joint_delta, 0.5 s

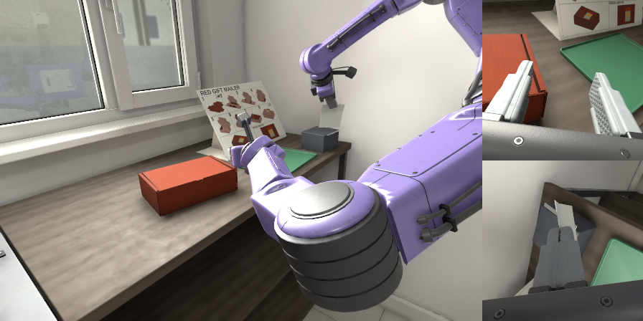R joints 146 -5 19 92 -20 -93 42, 522 -245 211, 0 -68 -73, -43 66 -62, 0. L joints 47 66 117 115 -152 -16 -129, 595 157 132, 78 -58 -25, -59 -80 0, 60. Torso joints 716. Base. Camera 102 712 382, 63 -70 -35, -75 -66 -4

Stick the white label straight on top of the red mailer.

R498498500497501498500499 L501501498498501504498500 B530502564
